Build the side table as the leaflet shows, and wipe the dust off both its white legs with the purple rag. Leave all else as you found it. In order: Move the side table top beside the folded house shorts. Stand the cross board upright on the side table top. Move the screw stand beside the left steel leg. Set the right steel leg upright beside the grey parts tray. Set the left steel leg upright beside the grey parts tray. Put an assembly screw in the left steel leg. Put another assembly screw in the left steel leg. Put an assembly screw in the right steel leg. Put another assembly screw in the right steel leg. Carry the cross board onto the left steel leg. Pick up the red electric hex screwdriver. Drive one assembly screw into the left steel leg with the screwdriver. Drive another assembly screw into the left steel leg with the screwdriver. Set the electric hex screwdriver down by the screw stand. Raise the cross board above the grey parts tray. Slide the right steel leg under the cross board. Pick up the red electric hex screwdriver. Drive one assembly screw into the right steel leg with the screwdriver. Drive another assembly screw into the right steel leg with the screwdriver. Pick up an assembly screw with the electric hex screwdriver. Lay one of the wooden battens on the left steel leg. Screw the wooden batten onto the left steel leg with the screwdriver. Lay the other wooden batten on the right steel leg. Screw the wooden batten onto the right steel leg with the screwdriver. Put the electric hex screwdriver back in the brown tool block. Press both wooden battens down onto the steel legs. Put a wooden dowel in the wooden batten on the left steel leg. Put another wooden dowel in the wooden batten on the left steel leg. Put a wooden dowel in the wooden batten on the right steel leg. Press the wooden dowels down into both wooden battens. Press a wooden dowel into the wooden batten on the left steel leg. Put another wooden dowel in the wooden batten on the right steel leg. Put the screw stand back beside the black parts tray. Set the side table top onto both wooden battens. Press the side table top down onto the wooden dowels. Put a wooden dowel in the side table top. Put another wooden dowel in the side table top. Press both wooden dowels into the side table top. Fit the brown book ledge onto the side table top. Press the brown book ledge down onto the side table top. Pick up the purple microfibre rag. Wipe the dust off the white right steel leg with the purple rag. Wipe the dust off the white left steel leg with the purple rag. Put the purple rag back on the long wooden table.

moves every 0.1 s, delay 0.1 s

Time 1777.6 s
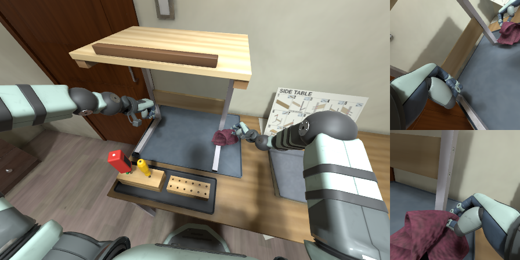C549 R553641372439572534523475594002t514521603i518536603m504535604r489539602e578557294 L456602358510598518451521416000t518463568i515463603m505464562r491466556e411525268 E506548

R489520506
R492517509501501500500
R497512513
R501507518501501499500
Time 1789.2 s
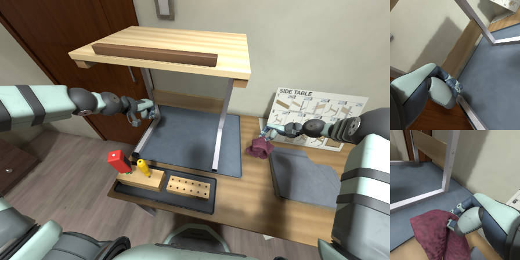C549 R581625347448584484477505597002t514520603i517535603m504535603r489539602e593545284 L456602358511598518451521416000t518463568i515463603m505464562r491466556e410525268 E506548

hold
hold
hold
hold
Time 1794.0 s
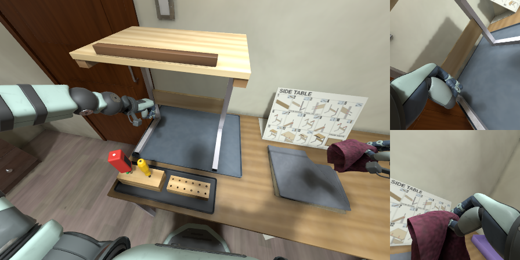C548 R639585310512568573563438547002t512522603i517537603m503537605r489539602e598516247 L456602358510598518451521416000t518463568i515463603m505464562r491466556e411525269 E506548

hold
B500504500
B500512501
B500521502
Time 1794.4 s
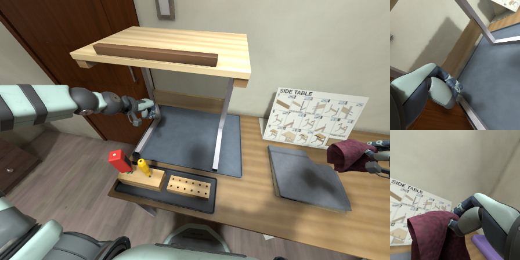C548 R638586310512568573563438547002t512522603i517537603m503537605r489539602e596516246 L455602358510598518450520416000t518463568i515463603m505464562r491466556e409526268 E506548

B500529502
B500537503
B500545504
B498550505
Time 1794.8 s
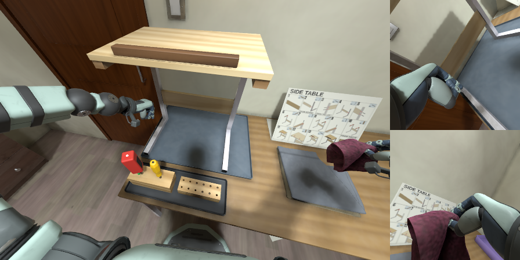C548 R637585311512567573563438546002t512523603i517537603m503537605r489539602e593515249 L454601359510598519451521416000t518463568i515463603m505464562r491466556e407526271 E506548

B495552508
R495502512 B497557508
L494508509499500500500 B498562508
R496499504500500499500 B498566508
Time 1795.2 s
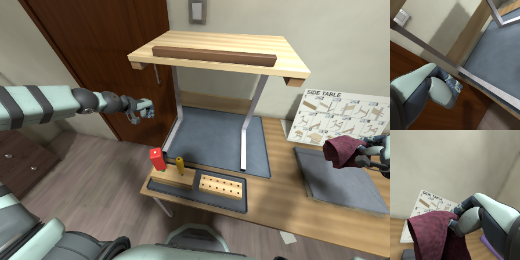C547 R634586316512568573563438547002t512523603i517537603m503537605r489539602e591515256 L452602364510598518451521416000t518463568i515463603m505464562r491466556e408528277 E506548

B498567508
B498567508
R501499497 L501498498 B497566508
R500500500 B497564507
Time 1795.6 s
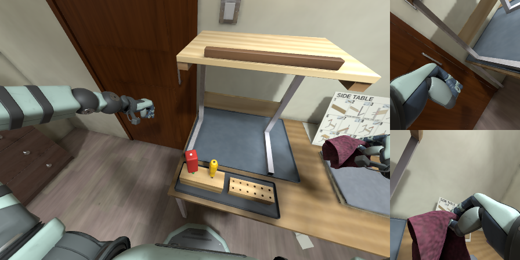C547 R635586316513567573562438547002t512523603i517537603m503537605r489539602e589515256 L452602364510598518450521416000t518463568i515463603m505464562r491466556e406528278 E506548

B498561507
B499557507
B498552506
B498547505
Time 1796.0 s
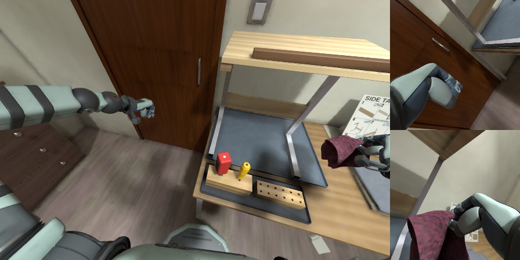C548 R635586315513568573562438547002t513522603i517537603m503537605r489539602e589515256 L452602364510598518450521416000t518463568i515463603m505464562r491466556e407528277 E506548

B499540505
B499533504
B499525503
B500517502
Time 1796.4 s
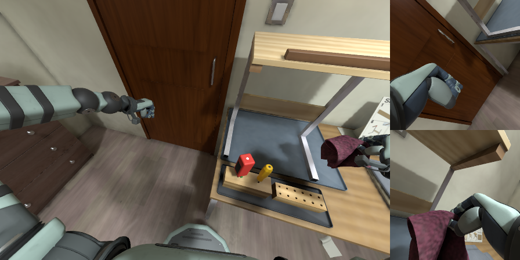C548 R635586315513567573562438547002t513522603i517537603m503537605r489539602e590515256 L452602364510598518450521416000t518463568i515463603m505464562r491466556e407528277 E506548

B500509501
B501504500
B504506501
B508513502
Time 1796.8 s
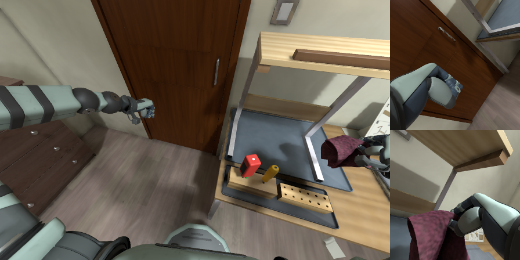C547 R635586316513567573563438547002t513522603i517537603m503537605r489539602e589515256 L452602364510598518450521416000t518463568i515463603m505464562r491466556e406528277 E506548

B512522503
B516529504
B519535506
B522540506
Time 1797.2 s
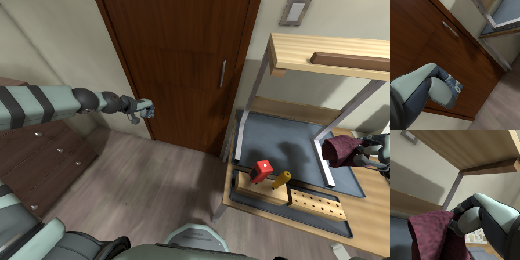C547 R634586316512567573562438547002t513522603i517537603m503537605r489539602e590515255 L451602364510598518450521416000t518463568i515463603m505464562r491466556e407528277 E506548

B525545507
B528550507
B530554508
B532557509
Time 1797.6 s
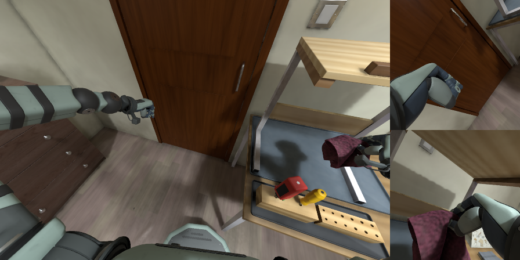C547 R635586316512567573563438547002t513522603i517537603m503537605r489539602e591515255 L452602364510598518450521416000t518463568i515463603m505464562r491466556e408528276 E506548

B533559510
B534560509
B534561509
B534562509
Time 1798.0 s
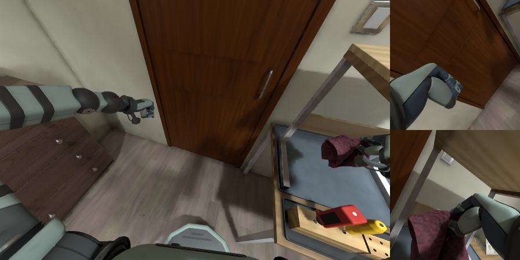C548 R635586316513567573562438547002t513522603i517537603m503537605r489539602e589515256 L452602364510598518450521416000t518463568i515463603m505464562r491466556e406528277 E506548

B534561509
B533558509
B531555509
B529552508
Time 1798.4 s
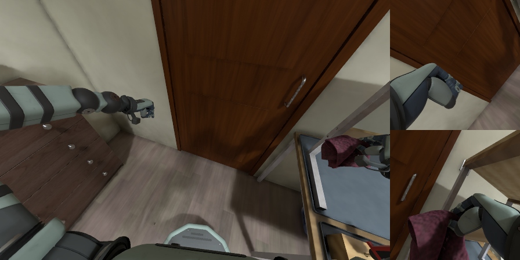C548 R635586315513568573562438547002t513522603i517537603m503537605r489539602e589515256 L452602364510598518450521416000t518463568i515463603m505464562r491466556e406528277 E506548

B527548507
B524543507
B521538506
B518532505
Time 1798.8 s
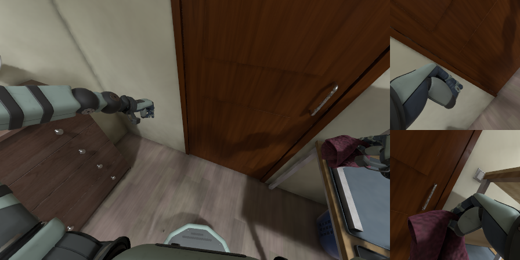C548 R635586315513567573562438547002t513522603i517537603m503537605r489539602e591515254 L452602363510598518450521416000t518463568i515463603m505464562r491466556e408528276 E506548

B514525504
B510518503
B506511501
B503505500
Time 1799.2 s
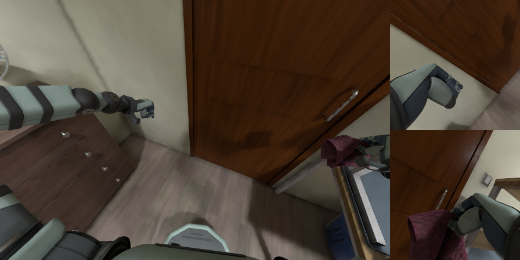C548 R635586315513567573562438547002t513522603i517537603m503537605r489539602e590515255 L452602363510598518450521416000t518463568i515463603m505464562r491466556e406528277 E506548

hold
hold
hold
hold
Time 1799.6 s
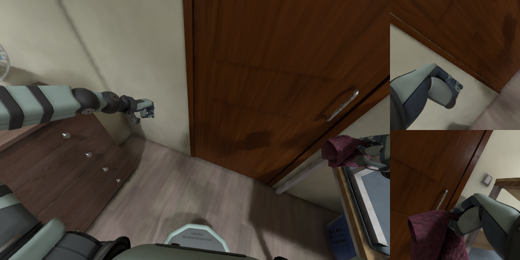C547 R635586315513567573563438547002t513522603i517537603m503537605r489539602e588515256 L452602364510598518450521416000t518463568i515463603m505464562r491466556e405528277 E506548

hold
hold
hold
R500501498 L500501499
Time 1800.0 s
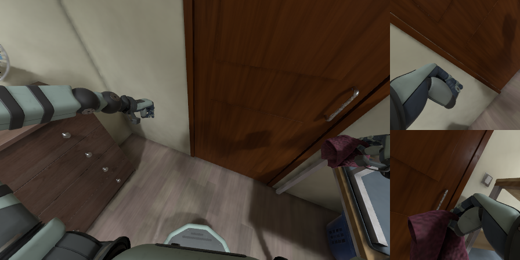C548 R635586316513567573563438547002t513522603i517537603m503537605r489539602e589515256 L452602364510598518450521416000t518463568i515463603m505464562r491466556e406528277 E506548

R500507499e500508501 L500507499e501508501
R499515499e499517501 L499515499e501517501
R499522499e500522501 L499522499e500522501
R500525499e505525501 L500525499e500524503
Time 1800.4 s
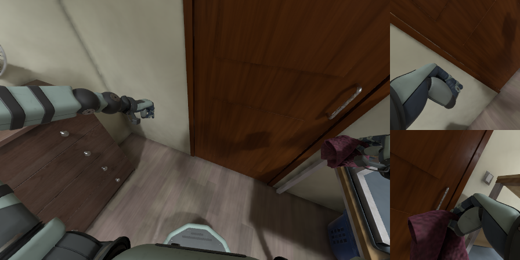C548 R635586316513567573563438547002t513522603i517537603m503537605r489539602e589516256 L452603364510598518450521416000t518463568i515463603m505464562r491466556e406528278 E506548

R500524499e504524501 L500524499e500523503
R500521499e501522501 L500520499e501521502
R499519498e499520501 L499519499e501520501
R499519498e499521501 L500519499e500521501
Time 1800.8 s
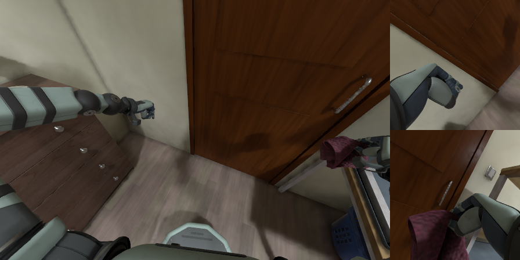C548 R635588315513567573563438547002t513522603i517537603m503537605r489539602e590516256 L452604364510598518450520416000t518463568i515463603m505464562r491466556e406528278 E506548

R500518499e498520501 L500518499e500521501
R500514499e493517501 L499514499e501518499
Re493509501 L499506499e501510499
hold
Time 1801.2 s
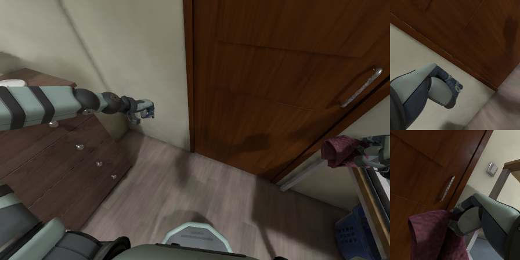C548 R635586315512568573563438547002t513522603i517537603m503537605r489539602e588515256 L452602364510598518450521416000t518463568i515463603m505464562r491466556e406528277 E506548

hold
R500501499
hold
hold
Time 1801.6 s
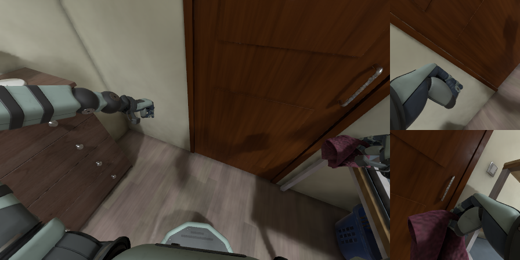C548 R635586315513567573563438547002t513522603i517537603m503537605r489539602e589515256 L452602364510598518450521416000t518463568i515463603m505464562r491466556e406528277 E506548

hold
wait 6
E499500
E487497
E463490
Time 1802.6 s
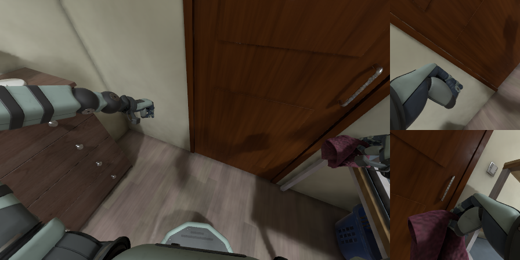C548 R635586316512567573562438547002t513522603i517537603m503537605r489539602e589515256 L452602364510598518450521416000t518463568i515463603m505464562r491466556e406528277 E505548

E431482
E400474
E374468
E357463
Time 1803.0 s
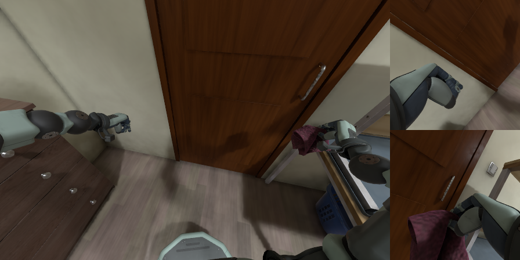C544 R611587345495567574549438561002t513522603i517537603m503537605r489539602e580517276 L421603347505598520472521406000t518463568i515463603m505464562r491466556e398529252 E492544

E350461
E353462
E367466
E391472
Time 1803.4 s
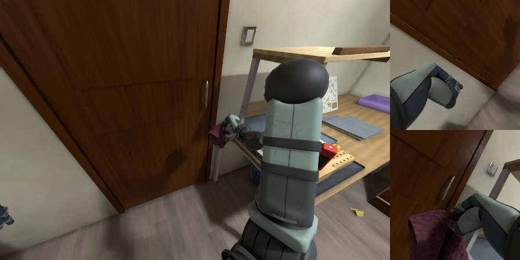C534 R523590386452567556504438578002t513522603i517537603m503537605r489539602e539520313 L368606276493598519533521408000t518463568i515463603m505464562r491466556e405532185 E455535

E423480
E456488
hold
hold
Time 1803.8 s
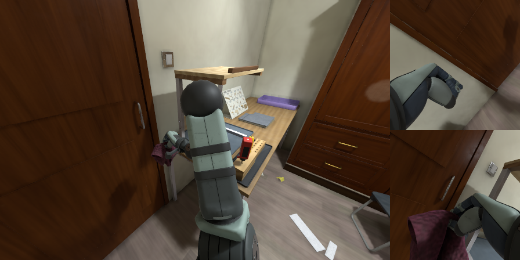C529 R461592381434567533474438574002t513522603i517537603m503537605r489539602e504522320 L361608221486598515566521428000t518463568i515463603m505464562r491466556e430534151 E433529

hold
hold
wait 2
R503499502501501501500
R506500507501503501500
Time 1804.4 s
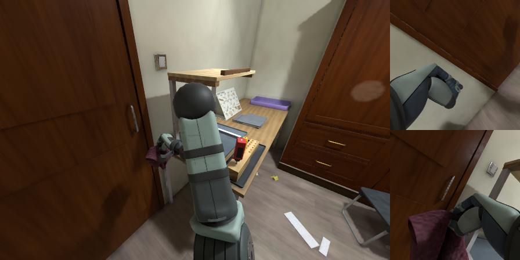C528 R457593380433567532472438573002t513522603i517537603m503537605r489539602e502522320 L361609217485598514568521429000t518463568i515463603m505464562r491466556e432535149 E431529

R512502516502507503500i496474481
R517503525504512505500
R521505532505514505500e494515517
R523505534506515506500e486517517
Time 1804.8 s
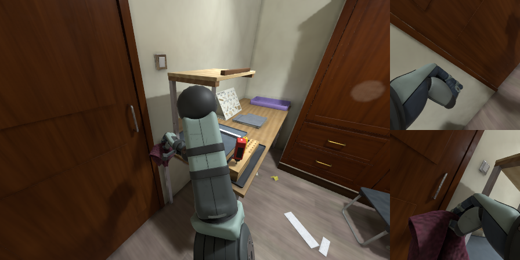C528 R462594389435562543485433573002t513523603i517537604m503537605r489539602e502526326 L361609217485598514568521429000t518463568i515463603m505464562r491466556e431535149 E431529

R523504534506516506500
R523504534506516506500
R524504534506516506500
R524504534506516506500
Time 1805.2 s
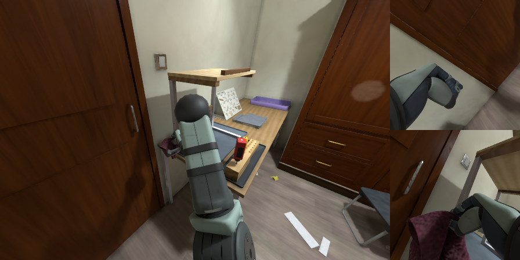C528 R473596406442553563507427568002t512523602i517537604m503537605r489539602e504532332 L361609217485598514568521429000t518463568i515463603m505464562r491466556e432534149 E431529

R522504532506515506500e542512518
R520504528505514505500e540516517
R514502519503510504500t507541476e527513511
R507500509502505502500e514508506
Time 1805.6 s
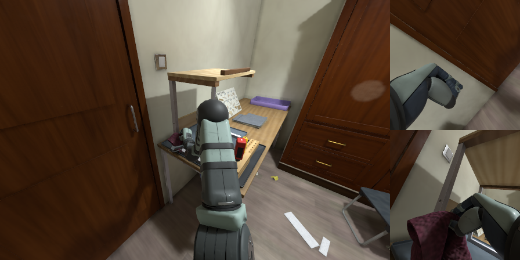C528 R481597419452544576525424559001t512523602i517537604m503538605r489539602e516536338 L361609217485598514568521429000t518463568i515463603m505464562r491466556e431535149 E431529

R503499503e507504503
R501499500500501500500e503501501
hold
hold
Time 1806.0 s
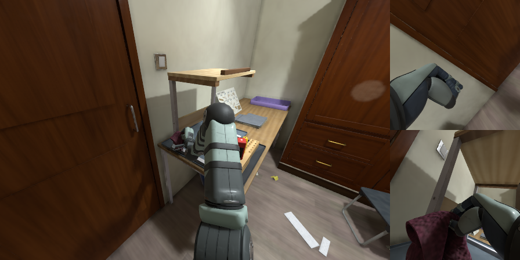C528 R483598422455542579529423557001t512523602i517537604m503538605r489539602e519538339 L361609217485598514568521429000t518463568i515463603m505464562r491466556e431534149 E431529

hold
hold
hold
R500498498
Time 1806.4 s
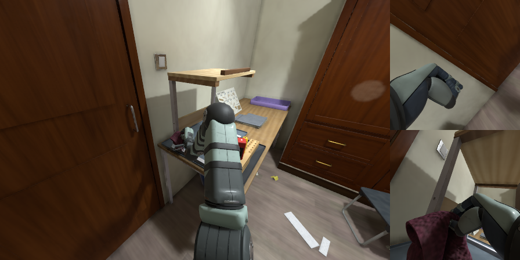C528 R482598422455542579529423557001t512523602i517537604m503538605r489539602e519538339 L361609217485598514568521429000t518463568i515463603m505464562r491466556e431535149 E431529

R500497498
hold
hold
hold
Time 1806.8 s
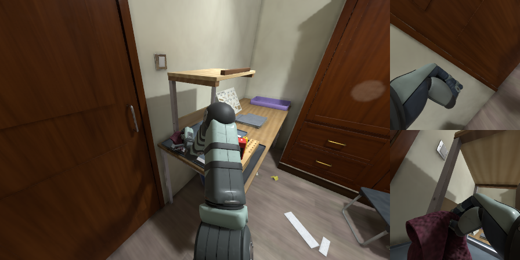C528 R482597421455542579529423557001t512523602i517537604m503538605r489539602e519538339 L361609217485598514568521429000t518463568i515463603m505464562r491466556e431535149 E431529

hold
hold
hold
hold
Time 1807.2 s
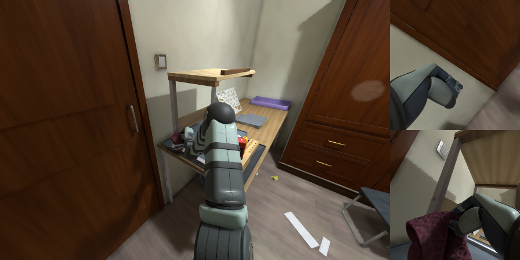C528 R482597421455542579529423557001t512523602i517537604m503538605r489539602e519538339 L361609217485598514568521429000t518463568i515463603m505464562r491466556e431535149 E431529

hold
hold
R500501501
R498503503e498504503
R496507507e495508506
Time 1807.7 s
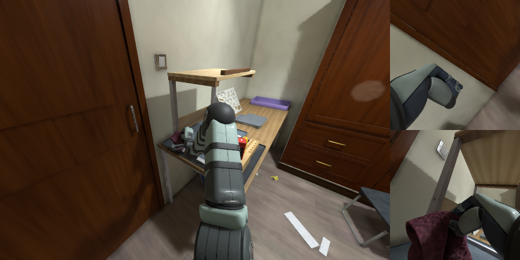C528 R482598422455542579529423557001t512523602i517537604m503538605r489539602e519538339 L361609217485598514568521429000t518463568i515463603m505464562r491466556e431535149 E431529

R495512512499501500500e497514510
R493516516e499519513
R492517516499500499500e499522513
R493517515
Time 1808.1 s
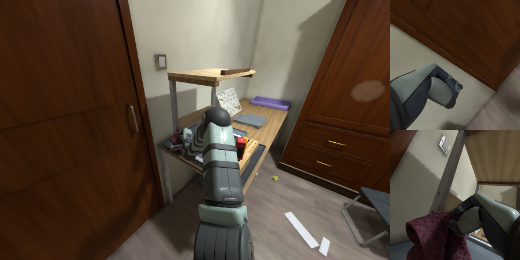C528 R479603427456543579530424558001t512523602i517537604m503538605r489539602e518544343 L361609217485598514568521429000t518463568i515463603m505464562r491466556e432535149 E431529

R494518514499500499500
R496521510
R497523505498500499500
R498526502
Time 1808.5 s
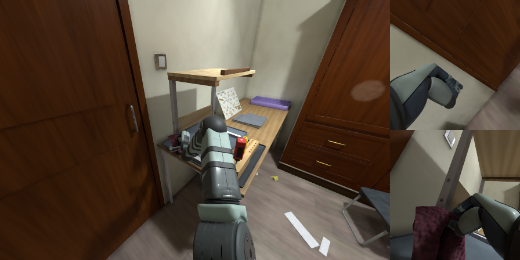C528 R477611433457545578528424559001t512523602i517537604m503538605r489539602e516553348 L361608217485598514568521429000t518463568i515463603m505464562r491466556e432534149 E431529

R498525501498500499500
R499518501
hold
R498491500500500501500
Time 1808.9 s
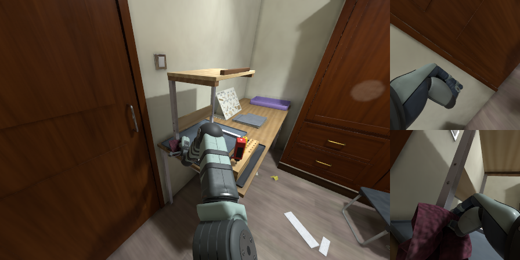C528 R477622434458547577527425561001t512523602i517537604m503538605r489539602e515560351 L361608217485598514568521429000t518463568i515463603m505464562r491466556e431534150 E431529

R499479500501500501500
R498476500502500501500
R498482499502500501500
R498497499501500501500
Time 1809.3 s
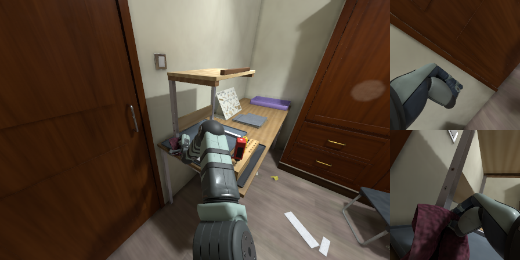C528 R476615434457546578528425560001t512523602i517537604m503538605r489539602e516555349 L361608217485598514568521429000t518463568i515463603m505464562r491466556e431534149 E431529

R498511500499500500500
R499519501
R499518501499500500500
R499503500
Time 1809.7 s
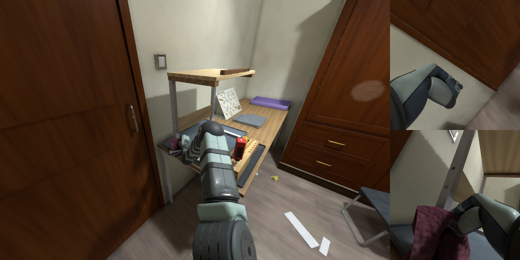C528 R476620434458547577528425561001t512523602i517537604m503538605r489539602e515560351 L361608217485598514568521429000t518463568i515463603m505464562r491466556e431535150 E431529

R498484500501500501500
R498468499503500502500
R499460499503499502500
R499456500504499502500
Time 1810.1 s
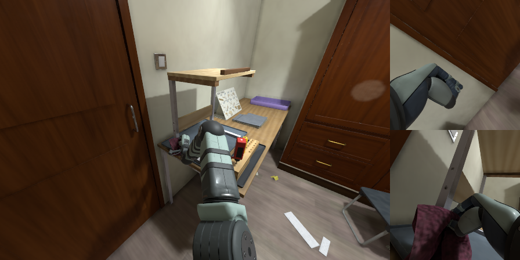C528 R477616434457546578528425560001t512523602i517537604m503538605r489539602e516556349 L361608217485598514568521429000t518463568i515463603m505464562r491466556e431534149 E431529

R499456499504500502500
R499456499503500502500
R499457500503500502500e498475486
R499456500504500503500e490475484
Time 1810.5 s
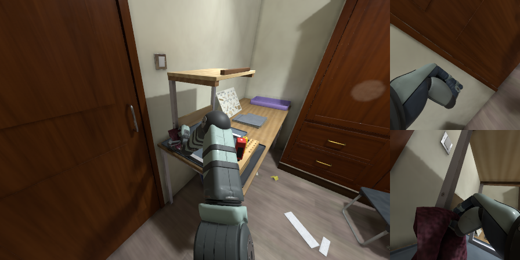C528 R477596434455541579530423557001t512523602i517537604m503538605r489539602e518542342 L361608217485598514568521429000t518463568i515463603m505464562r491466556e431534149 E431529

R498456499504500503500e488477483
R498457499506500503500e487480484
R499458499508500503500e485484486
R499460499512500505500e486490491
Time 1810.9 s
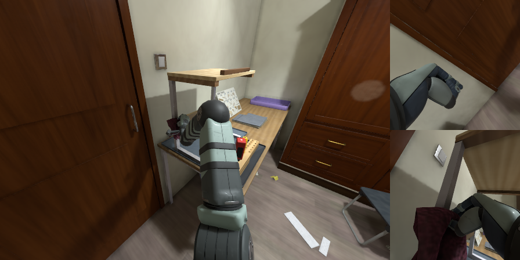C528 R476578434454534582532420551001t512523602i517537604m503538605r489539602e512533335 L361609217485598514568521429000t518463568i515463603m505464562r491466556e431535150 E431529

R499461498516500506500e492497497
R499462498518500507500e497502501
R499464498518500507500e498504503
R499464498518499508500e499505505
